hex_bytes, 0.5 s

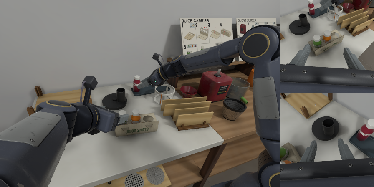R 27 406 690, -72 63 28, 37 1 93, 50. L -72 336 378, 35 55 76, 91 0 -42, 80. Base. Camera 569, 3 56 83, 100 -5 0

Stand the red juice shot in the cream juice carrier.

920D19A015317FFA468C080080080080080080045C800800800
